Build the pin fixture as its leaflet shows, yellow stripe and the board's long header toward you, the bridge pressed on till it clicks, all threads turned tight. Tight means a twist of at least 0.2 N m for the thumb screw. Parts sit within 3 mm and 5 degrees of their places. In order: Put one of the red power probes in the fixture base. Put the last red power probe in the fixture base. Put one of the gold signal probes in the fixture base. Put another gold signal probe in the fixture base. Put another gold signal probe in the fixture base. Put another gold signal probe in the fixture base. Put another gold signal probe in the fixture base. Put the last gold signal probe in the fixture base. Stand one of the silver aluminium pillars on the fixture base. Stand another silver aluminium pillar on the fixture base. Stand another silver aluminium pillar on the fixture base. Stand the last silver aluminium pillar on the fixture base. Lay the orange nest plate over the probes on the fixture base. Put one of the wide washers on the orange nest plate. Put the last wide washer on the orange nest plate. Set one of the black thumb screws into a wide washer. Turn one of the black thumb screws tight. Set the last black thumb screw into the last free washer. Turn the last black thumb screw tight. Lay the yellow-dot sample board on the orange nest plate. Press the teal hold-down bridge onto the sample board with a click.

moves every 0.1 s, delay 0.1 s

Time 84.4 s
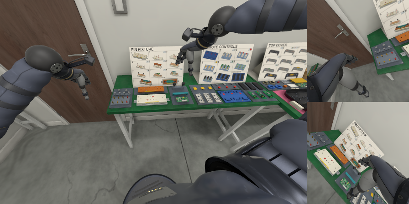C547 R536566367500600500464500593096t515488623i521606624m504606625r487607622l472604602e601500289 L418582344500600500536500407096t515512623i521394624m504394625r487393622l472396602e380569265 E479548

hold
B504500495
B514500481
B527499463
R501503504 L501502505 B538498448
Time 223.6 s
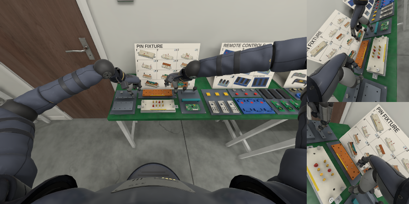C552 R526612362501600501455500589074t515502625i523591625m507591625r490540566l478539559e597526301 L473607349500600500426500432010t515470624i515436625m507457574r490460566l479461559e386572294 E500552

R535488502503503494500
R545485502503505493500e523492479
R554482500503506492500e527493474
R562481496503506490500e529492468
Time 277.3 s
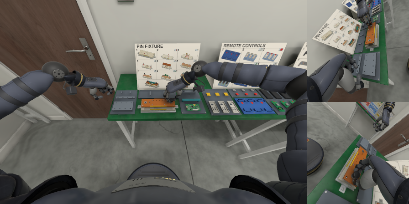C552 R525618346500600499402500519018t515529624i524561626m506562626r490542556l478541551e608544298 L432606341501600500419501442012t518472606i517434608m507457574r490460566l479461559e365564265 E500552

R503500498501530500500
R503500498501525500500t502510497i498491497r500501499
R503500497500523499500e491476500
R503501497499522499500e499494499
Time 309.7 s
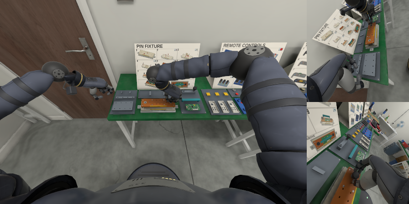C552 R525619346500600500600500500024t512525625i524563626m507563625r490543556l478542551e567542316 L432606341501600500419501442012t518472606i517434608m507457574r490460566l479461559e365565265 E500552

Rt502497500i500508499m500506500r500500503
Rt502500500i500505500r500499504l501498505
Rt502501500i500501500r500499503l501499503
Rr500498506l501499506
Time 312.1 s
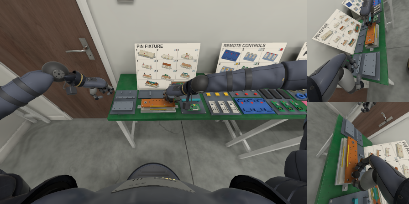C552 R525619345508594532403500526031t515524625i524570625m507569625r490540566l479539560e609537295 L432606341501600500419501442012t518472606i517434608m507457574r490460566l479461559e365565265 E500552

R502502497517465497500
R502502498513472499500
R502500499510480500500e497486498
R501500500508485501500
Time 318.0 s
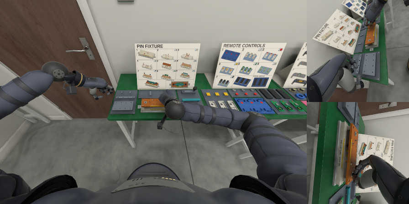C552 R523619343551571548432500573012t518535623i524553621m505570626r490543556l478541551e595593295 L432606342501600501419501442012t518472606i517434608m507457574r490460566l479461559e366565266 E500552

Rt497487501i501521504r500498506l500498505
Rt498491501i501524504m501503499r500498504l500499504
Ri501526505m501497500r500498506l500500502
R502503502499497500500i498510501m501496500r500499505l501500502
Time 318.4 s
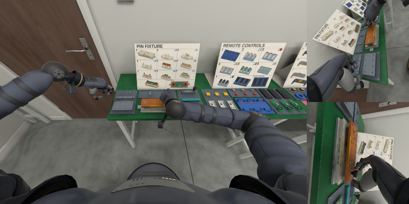C552 R524619345552571548433500574039t516522624i525577625m506575625r490541561l478540555e595593294 L432606341500600500419501442012t518472606i517434608m507457574r490460566l479461559e365565265 E500552

R501500498500485500500t499500500i499496500
R501499496500473500500i499491499r500500502e538479483
R503500496500467500500r500500501l500500502e544472478
R505501498500466500500r500500501
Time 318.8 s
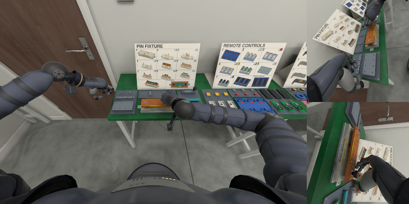C552 R524619345535571562413500549035t515522624i523573625m506572625r490540565l479539557e608586288 L432606342501600500419501442012t518472606i517434608m507457574r490460566l479461559e365565265 E500552

R505501498500466500500l500500502
R504500498499470500500i501499500
R502500498499482501500i501500501
R500501497499493501500t500504500i502496500m500495500
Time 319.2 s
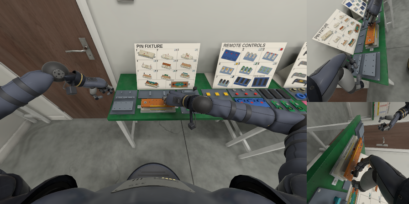C552 R525619345508571570401500512034t515522624i523571625m506572625r490540566l479539559e619575281 L432606341501600500419501442012t518472606i517434608m507457574r490460566l479461559e365565265 E500552

R499501499500498500500i501496500
Rt500504500i500495500m500495500
Rt500504500i500496500m500501500
Rt500504500i500495500m500501500
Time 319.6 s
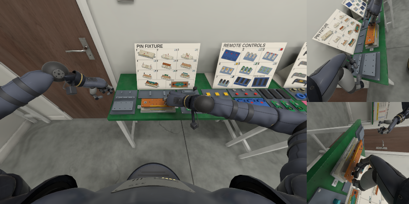C552 R525619344507571570400500510025t515528624i524566625m506568625r490540566l479539559e619575280 L432606341501600500419501442012t518472606i517434608m507457574r490460566l479461559e365565265 E500552

Rt500504500i499500500
Rt500504500i499501500
Rt500504500
Rt500500499i500498500m500499500
Rt501510497i499491498m500494498r500500498l500500499
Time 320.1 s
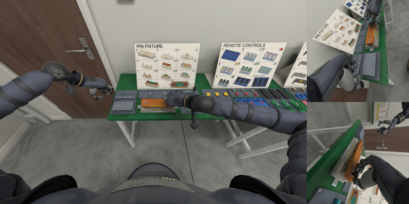C552 R525619344507571570400500510021t515531624i524566626m506568625r490540566l478539559e619575280 L432606341500600500419501442012t518472606i517434608m507457574r490460566l479461559e365565265 E500552

Rt501515495i499489497m499492497r500500497l501500497
Rt501516495i499489497m499492497
Rt502519493i499488496m500491497r500500497l501501497
Rt502522491i498487495m500490496r500500497
Rt502523491m500489496l500500498
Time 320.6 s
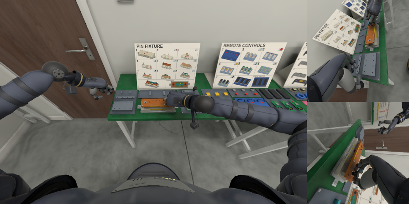C552 R525619344507571570400500510018t515533623i524565625m506566625r490540562l479540555e619575280 L432606341500600500419501442012t518472606i517434608m507457574r490460566l479461559e365565265 E500552

Rt502524491i497486496r500500497l500500498
Rm499488496l500500498
R500500500500502500500t503525490i498485495m499488495r500501497l500501498
R499500500500509500500t503526490i498484495m499487495l500501498
R498499501500516500500t503526489r500501498
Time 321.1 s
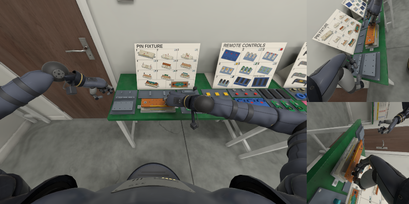C552 R525619344509571570401500513018t515533623i524565625m506566625r490541558l479541553e618577281 L432606341500600500419501442012t518472606i517434608m507457574r490460566l479461559e365565265 E500552

R498499501500519500500t504529487i497484494m500486494l500501499
R498499501501520500500t505532485i497483494m500485494r499501499
R498499502501520500500t507533485
R499499502500520500500r500501499e477514516
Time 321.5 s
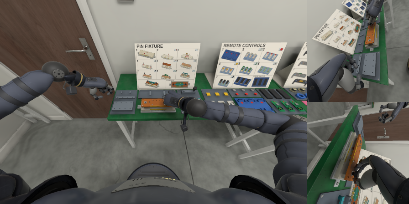C552 R524620344528571565408500539017t512532624i525562625m507566624r490542557l478542551e610585286 L432606341501600500419501442012t518472606i517434608m507457574r490460566l479461559e365565265 E500552

R499498502500520500500t508533484r500502499
R499499503501521499500
R500499504501521499500
R501499504500519500500t509533485i496487495m499484494
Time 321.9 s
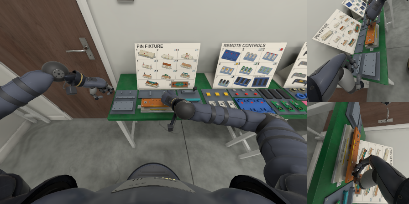C552 R524620344547571553425500566014t513534623i525560624m507567624r490543556l478542551e599591293 L432606342501600500419501442012t518472606i517434608m507457574r490460566l479461559e365565265 E500552

R502499504500512500500
hold
Rt507532484i496485494m498480492
hold
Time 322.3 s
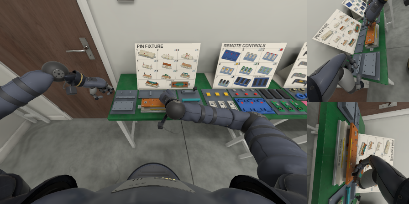C552 R523619344551571548432500573013t515536623i524560624m507567625r490543556l478542551e595593294 L432606342501600500419501442012t518472606i517434608m507457574r490460566l479461559e365565265 E500552

hold
hold
Rt504523491i498489496m499486495
Rt501507498i500497499m500496499
Rt500499500i500501500m500501500
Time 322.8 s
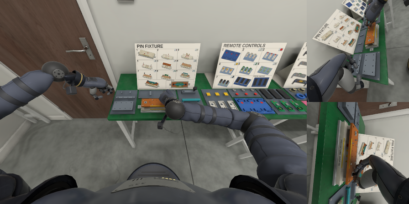C552 R523619344551571548432500573013t516535623i524560625m507567625r490543556l478542551e595593295 L432606342501600500419501442012t518472606i517434608m507457574r490460566l479461559e365565265 E500552

Rt500498500i500502500m500502500
Rt499497500i499503500m500503500
Rt499495500i499503500m500504500
Rt498488500i499508500m500507500r500500503l500500503
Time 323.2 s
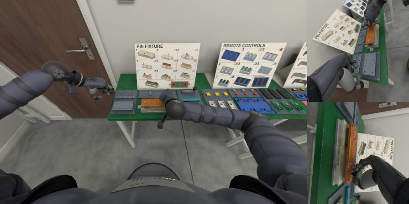C552 R524619344552571548433499574022t516531624i524566625m507571625r490543556l478542551e595593294 L432606341501600500419501442012t518472606i517434608m507457574r490460566l479461559e365565265 E500552

R503502501500500499500t498488500i499509500m500504500r500498506l501498505
Rt499493501i499508500m499500500r500496505l500499503
Ri500502500m500498500r500498505l501498504
R499499500m500498500r500501503l500499504
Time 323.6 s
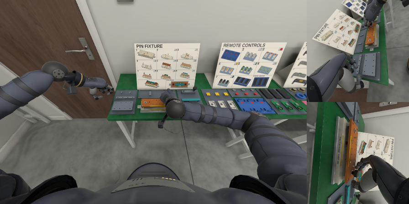C552 R524619345552571548433500574038t515521624i523574625m506573625r490540563l479540557e595593294 L432606341500600500419501442012t518472606i517434608m507457574r490460566l479461559e365565265 E500552

R500495500i501498500r500501503l501499503
R502490501499500501500r500500502l500500502
R507484505497500502500
R514482510496500505500r500499501
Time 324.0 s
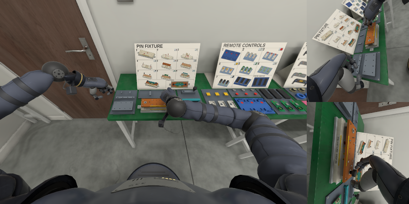C552 R526615345551572546433500574037t515521625i524573625m506572625r490541565l478539559e596591295 L432606341501600500419501442012t518472606i517434608m507457574r490460566l479461559e365565265 E500552

R525488517493499508500e527481490
R535495524490499510500
R543498529489499511500
R547499531488499513500
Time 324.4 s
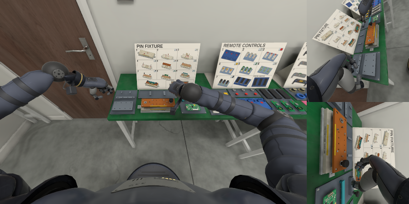C552 R539613355540584536432501573037t515521625i524573625m506572625r490540566l478539559e609583288 L432606341501600500419501442012t518472606i517434608m507457574r490460566l479461559e365565265 E500552

R548498532488499514500
R547498532488499514500
R544498530488498514500
R539499527488499513500
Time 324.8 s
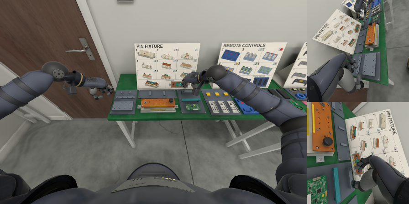C552 R558612368521596520430501572037t515521625i524573625m506572625r490540566l478539559e617577282 L432606341501600500419501442012t518472606i517434608m507457574r490460566l479461559e365565265 E500552

R531502522488499512500
R522506516489499512500
R513507509490499511500
R505507503492499508500
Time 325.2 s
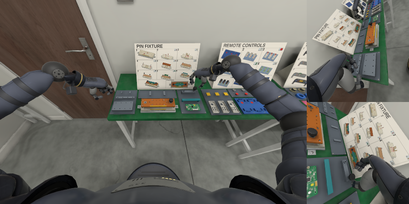C552 R568614374504600504429500571037t515521625i524573625m506572625r490540566l478539559e615576285 L432606341500600500419501442012t518472606i517434608m507457574r490460566l479461559e365565265 E500552

R501505501496500504500
R500503500
R500501500500500500500
hold
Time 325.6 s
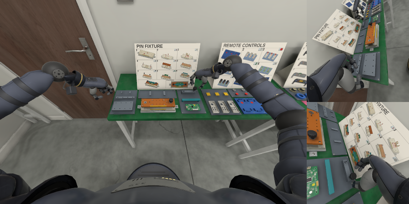C552 R568616374500600500429500570037t515521625i524573625m506572625r490540566l478539559e614577286 L432606341500600500419501442012t518472606i517434608m507457574r490460566l479461559e365565265 E500552

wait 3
R500503499
R501506499
R501509499
R500510500
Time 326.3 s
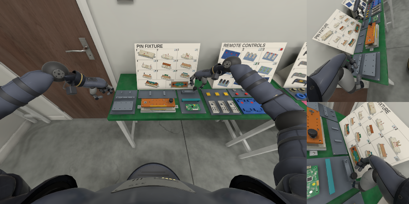C552 R568618374500600500429500570037t515521625i524573625m506572625r490540566l478539559e614578285 L432606341500600500419501442012t518472606i517434608m507457574r490460566l479461559e365565265 E500552

R500510500
R500507500
R500504500
hold
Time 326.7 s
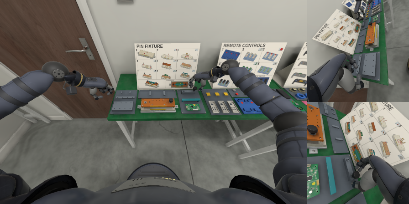C552 R568622374500600500429500570037t515521625i524573625m506572625r490540566l478539559e614579285 L432606341500600500419501442012t518472606i517434608m507457574r490460566l479461559e365565265 E500552

hold
Rt500505500i500497500m500496500
Rt500506500i500496500m500495500
Ri500496500m500495500
Rt500505500i500496500m500495500
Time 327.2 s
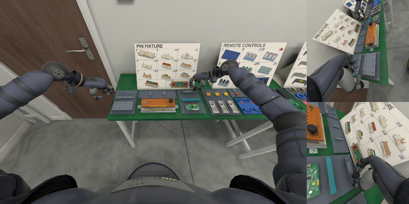C552 R568622374500600500429500570028t515526625i524569625m506568625r490540566l478539559e614579285 L432606341500600500419501442012t518472606i517434608m507457574r490460566l479461559e365565265 E500552

Rt500505500i500496500m500495500
Rt500505500i500496500m500495500
Rt500500499i500496500m500499500
Ri500496500m500500499
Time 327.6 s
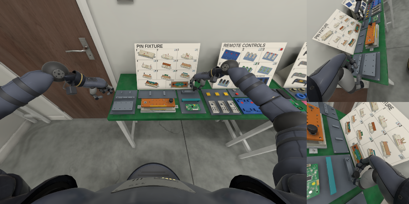C552 R568621374500600500429500570021t515529625i524565625m507564626r490540566l478539559e614579285 L432606341500600500419501442012t518472606i517434608m507457574r490460566l479461559e365565265 E500552

Ri500496500
Ri499500500m500499500
Rt501508498i499498499m500496499r500500499l501500499
Rt501513497i499496498m500493498r500500497l501500497
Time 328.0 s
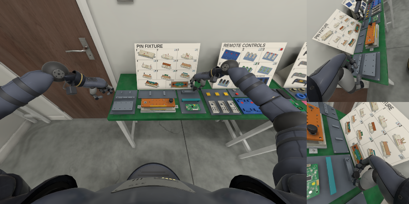C552 R568621374500600500429500570021t515528624i524563625m507564625r490540566l479539559e614579285 L432606341501600500419501442012t518472606i517434608m507457574r490460566l479461559e365565265 E500552

Rt501511498m500495498
Rt501511498i499494499m499494498r500500497l501500497
Rt501513496i499493498m499493497r500500497l501500498
Rt501513496l500500498
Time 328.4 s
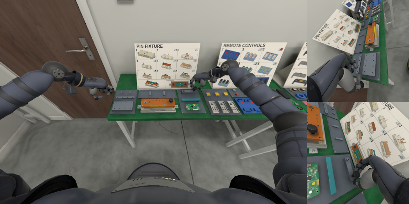C552 R568622374500600500429500570018t515530624i524562625m506564625r490540562l479539556e614579285 L432606341500600500419501442012t518472606i517434608m507457574r490460566l479461559e365565265 E500552

Rt501514496i499493498m500492497r500500497l500500498
R500499500t501515496i499493498l500500498
R500495499m500491497r500501497l500501498
R500491499t501516496i499492498l500501498
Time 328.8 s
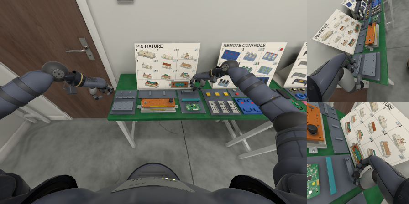C552 R568621374500600500429500570018t515530624i524562625m506563625r490540559l479540553e614579285 L432606341500600500419501442012t518472606i517434608m507457574r490460566l479461559e365565265 E500552

R500484500t501516495
R500477500r499501499l500501499
R499472500e502487504
R496471499e502486504
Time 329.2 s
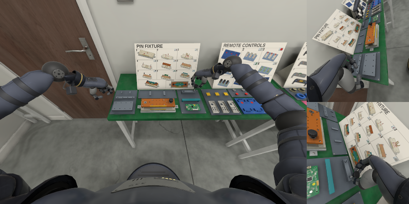C552 R568614374500600500429500570018t515530624i524562625m506563625r490541557l478541552e615575286 L432606341500600500419501442012t518472606i517434608m507457574r490460566l479461559e365565265 E500552

R487476495t501517495i498492497m499490496r500501499l500501499
R478485492i498491497
R469493489499497500500t501518494r500502499
R463498487499495500500
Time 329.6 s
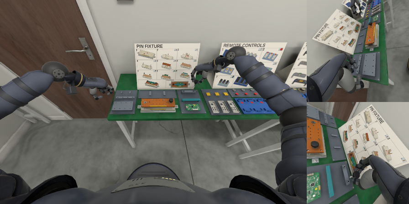C552 R562605372500600500429500570017t515530624i524562625m506563625r490542556l478542551e614573288 L432606341500600500419501442012t518472606i517434608m507457574r490460566l479461559e365565265 E500552

R458500486500492500500t501519494
R455501485500488500500m500490496
R454500484500485501500
R454500484500484501500t501520493m500489495
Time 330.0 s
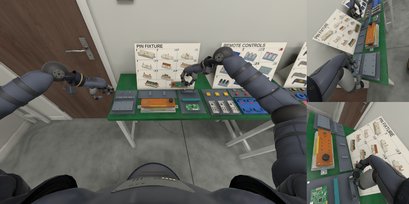C552 R541605365500600500417500556017t515530624i524562625m506563625r490543556l478542551e609575292 L432606341500600500419501442012t518472606i517434608m507457574r490460566l479461559e365565265 E500552

R454500484500484500500
R455500484500483500500e479501517
R455499484500482500500e478500517
R455499484500482500500e474501518
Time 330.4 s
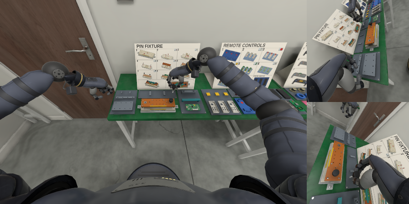C552 R523605359500600500407500537017t515530624i524562625m506563625r490543556l478542551e600576300 L432606341500600500419501442012t518472606i517434608m507457574r490460566l479461559e365565265 E500552

R454500484500481501500
R455500484500481501500
R456500484500482500500
R457499486500482500500
